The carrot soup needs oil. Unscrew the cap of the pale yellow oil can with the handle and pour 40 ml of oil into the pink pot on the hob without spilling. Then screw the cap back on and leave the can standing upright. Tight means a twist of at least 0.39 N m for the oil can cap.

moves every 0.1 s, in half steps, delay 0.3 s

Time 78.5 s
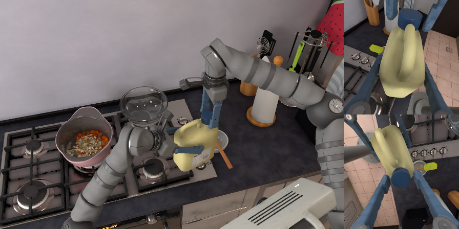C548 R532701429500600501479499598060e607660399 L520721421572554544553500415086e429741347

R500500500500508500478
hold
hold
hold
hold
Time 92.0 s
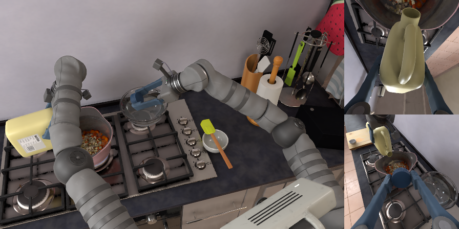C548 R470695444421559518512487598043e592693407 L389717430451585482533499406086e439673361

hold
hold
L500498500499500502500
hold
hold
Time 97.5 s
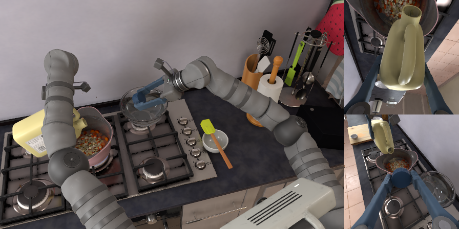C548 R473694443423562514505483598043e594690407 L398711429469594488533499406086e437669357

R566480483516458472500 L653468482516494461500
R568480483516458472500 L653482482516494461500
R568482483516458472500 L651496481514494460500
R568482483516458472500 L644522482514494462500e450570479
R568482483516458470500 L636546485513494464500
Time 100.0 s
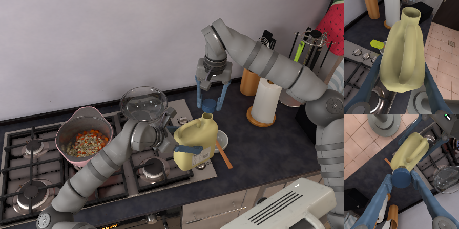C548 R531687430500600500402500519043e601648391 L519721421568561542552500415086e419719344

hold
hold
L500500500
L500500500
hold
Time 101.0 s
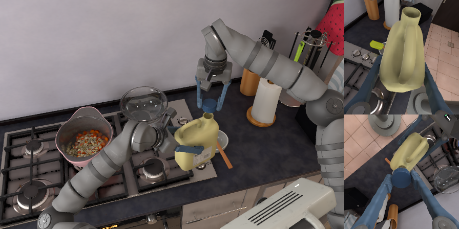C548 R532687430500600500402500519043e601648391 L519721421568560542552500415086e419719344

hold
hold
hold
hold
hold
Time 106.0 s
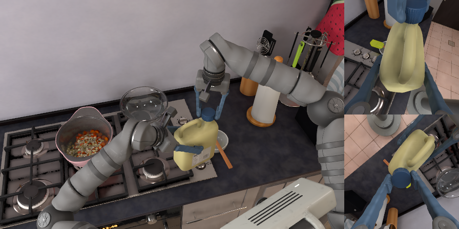C548 R531697430500600500402500519043e605654396 L519721421567562541552500415086e419718344

R500510500
R500518500
R500520500
R500518500500506500500
R503510499500536500500
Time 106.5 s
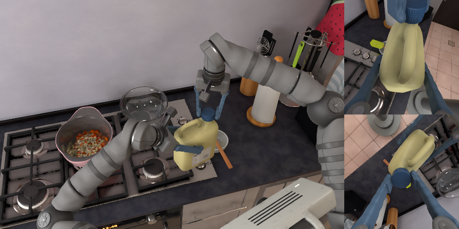C548 R531697430500600500402500519043e605654396 L519721421567562541552500415086e419718344

R503506499499572502500e506516510
R504502497500602500500e506518512
R504502495500616500500
R504502495500622500500
R504502495500624500500
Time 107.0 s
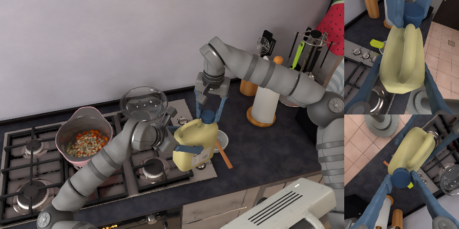C548 R532700430500600500405500532043e606656397 L519721421567562541552500415086e419718344

R502502496500624500500
R500502496500624500500
R500502496498624499500
R501502494500618500500
R500502496500588500500
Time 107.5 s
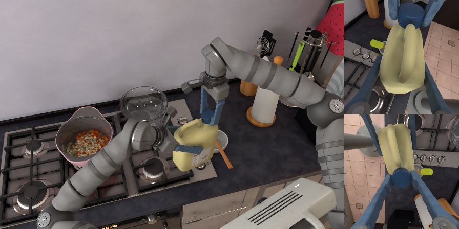C548 R532700429500600501457499590043e607659399 L519721421567562541552500415086e419718344

R499502497500552500500 L500498500500500500500
hold
hold
hold
R500500500
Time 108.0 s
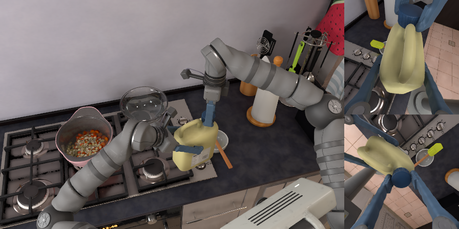C548 R533701428500600499524500597043e607661400 L519721421567562542552501415086e419718344

hold
hold
hold
hold
hold
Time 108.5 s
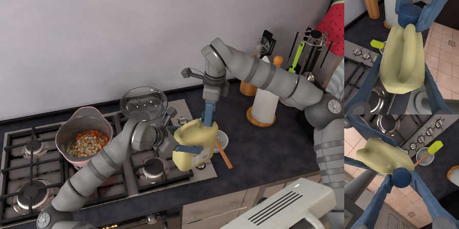C548 R533701428500600499527501596043e607661400 L519721421567562542552501415086e419718344

hold
hold
hold
R500500500503500499517
hold
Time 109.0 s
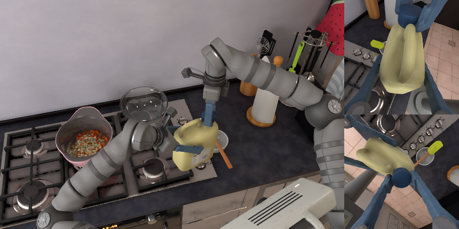C548 R533701428500600499527501596043e607661400 L519721421567562542552501415086e419718344

hold
L500498500497500501500
L500498500
R500500500 L501498498500500500500
R500500500500486500500
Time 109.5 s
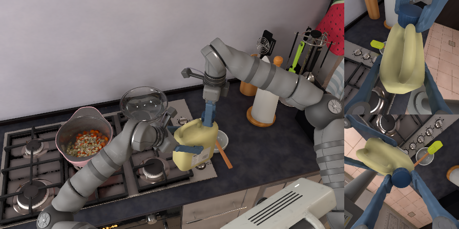C548 R533701428500600500527500596054e607661400 L519721421567562542552501415086e419718344

R499500502500454500500
R499500502500418500500
R498500504500392500500
R498500504500380500500
R497500505500378500500
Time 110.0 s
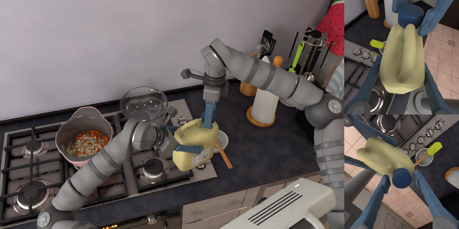C548 R533701428501600500524500597060e607661400 L519720420567562541552500415086e419718344

R498500504500376500500
R498500504500376500500
R496498503500376500500
R496498503500376500500e495494496
R496500503500390500500
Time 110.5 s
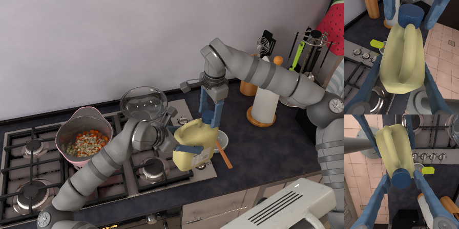C548 R532701429500600500448500585060e606658398 L519721420567562541552500415086e419718344

R497500501500424500500
R500502500500458500500
R500500500
R500500500500494500477
hold
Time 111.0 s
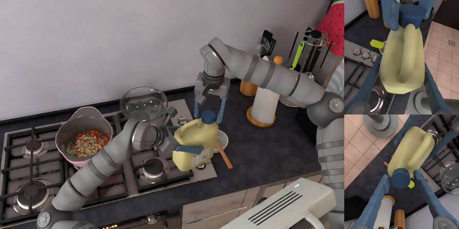C548 R532701430500600500403500526060e606656397 L519721420567562541552500415086e419718344

hold
hold
hold
L500500500
R500500500500518500500
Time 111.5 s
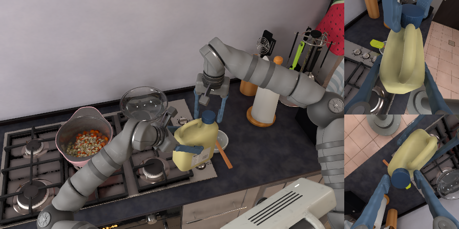C548 R531701430500600500402500518058e606656397 L519721420567562541552500415086e419718344

R501500498500560500500
R503500499500604500500
R504500497500636500500
R504500497502648501500
R502500496502654501500
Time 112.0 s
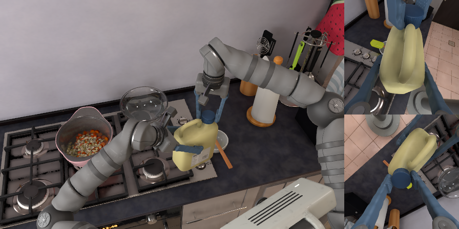C548 R532701429500600500404500526043e606656397 L519721421567562541552500415086e419718344

R502500496504654502500
R500500496504656502500
R499500497504640502500e505524513
R500500500504598500500
R500500500504552500517
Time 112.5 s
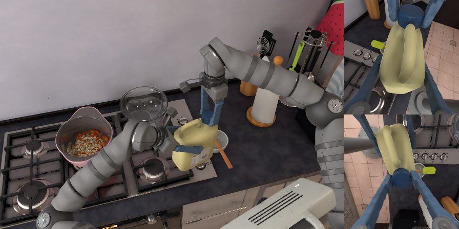C548 R532701429501600499455501589043e606658399 L519721421566562542552502415086e419718344

hold
hold
hold
hold
R500500500
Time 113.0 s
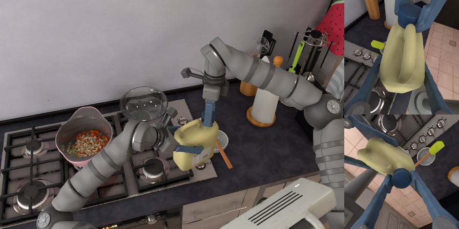C548 R532701428500600498526502597043e606661400 L519721421566562542552502415086e419718344

R500500500502484501500
R499500502502442501500
R501500503500398500500
R500500504500364500500
R497500505500350500500
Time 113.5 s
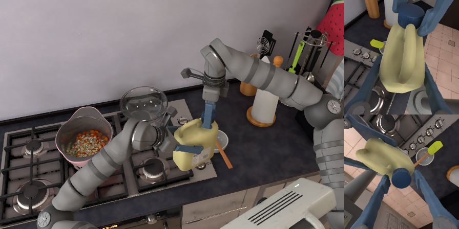C548 R532701428500600500526500597060e606661400 L519721421567562541552500415086e419718344

R497500505500346500500
R496500505500346500500
R496500503500344500500
R496498503500362500500
R497498501502404501500
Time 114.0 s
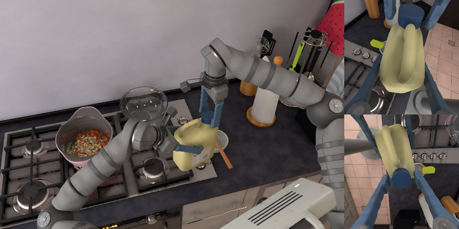C548 R532701429500600500448500585060e607658398 L519721421567562541552500415086e419718344

R497500501500448500500
hold
R500500500500494500477
hold
hold
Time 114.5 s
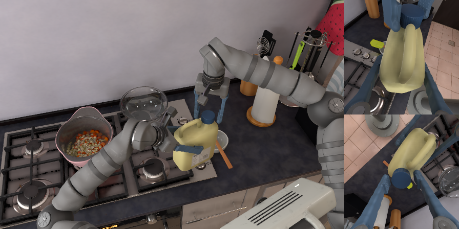C548 R531701429500600500402500521060e606656397 L519721421567562541552500415086e419718344

hold
hold
hold
R500500500500512500500
R503500499500546500500
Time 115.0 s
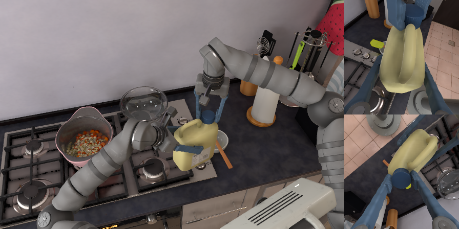C548 R531701429500600500402500519043e606656397 L519721421567562541552500415086e419718344

R503500499500580500500e503512508
R504500497500606500500
R504500497500616500500
R504500497500620500500
R504500497502622501500
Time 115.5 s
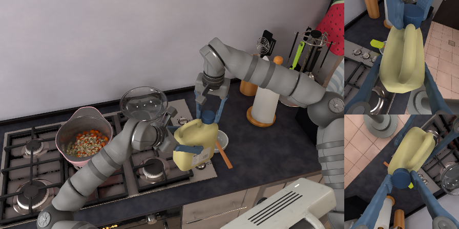C548 R532701429500600500407500536043e606656397 L519721421567562541552501415086e419718344

R502500496502622501500
R501500498502618501500
R499500497502606501500
R500502500503584499500
R500500500503554499500
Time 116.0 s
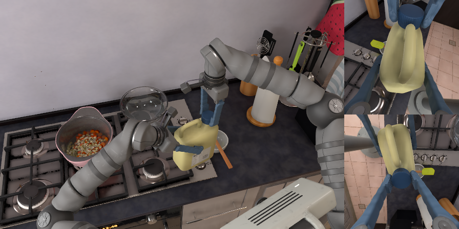C548 R532701429500600500459501591043e607659399 L519721421566562542552502415086e419718344

R500500500
hold
hold
hold
hold
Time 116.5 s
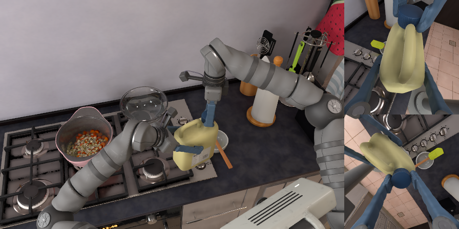C548 R532701428500600498511502599043e606660400 L519721421566562542552502415086e419718344

hold
L501498498496500498500
hold
hold
R499500502504508500500 L498498499
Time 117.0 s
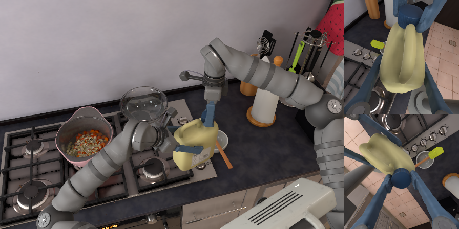C548 R532701428500600498512501599043e606660400 L519721421566562542552502415086e419718344

R499500502504516500500
R499500502504516500500
hold
R500500500504506500500
hold
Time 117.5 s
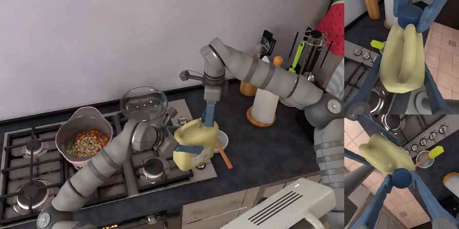C548 R532701428501600498515502599043e606660399 L519721421567562542552501415086e419718344

hold
hold
L500498500494500499500
hold
hold
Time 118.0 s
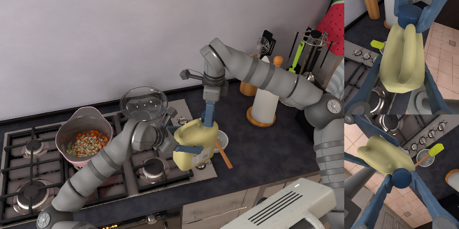C548 R532701428501600498520501598043e606660400 L519721421567562542552501415086e419718344

hold
hold
R499500502504500500517
hold
hold
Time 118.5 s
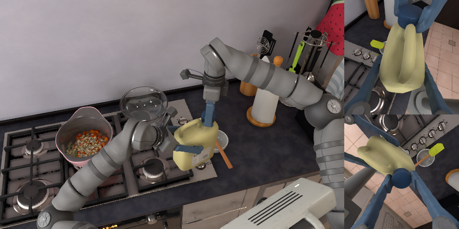C548 R532701428501600498520502598043e606660400 L519721421567562541552501415086e419718344

hold
hold
L501498498503500499500
R500500500502492501500
R500500500502458501500
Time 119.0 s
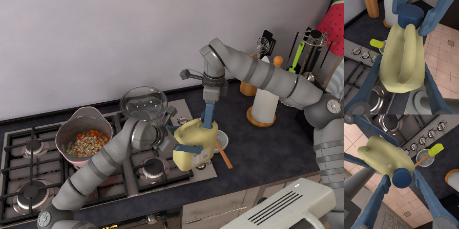C548 R532701428501600499520501598060e606660400 L519721421567563540552499415086e420717345

R501500503500416500500
R501500503500384500500e502492496 L500498500502500501500
R500500504500374500500
R499500502500402500500
hold
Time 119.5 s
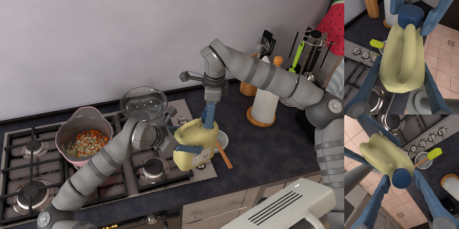C548 R532701428500600500504500600060e607660399 L519721421567562541552500415086e419718344

hold
R498500499500492500478
hold
R500500500
hold
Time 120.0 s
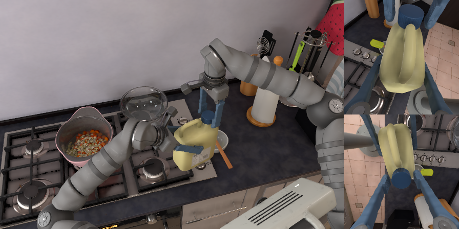C548 R532701429500600500448500585060e607658399 L519721421566562541552500415086e419717344

hold
hold
R500500500500500500494
hold
hold
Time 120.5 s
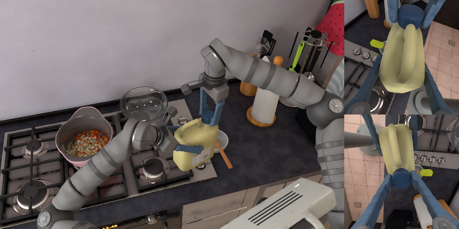C548 R532701429500600500447500585043e607658399 L519720421566562541552500415086e419717345

hold
hold
hold
hold
R500500500500508500500
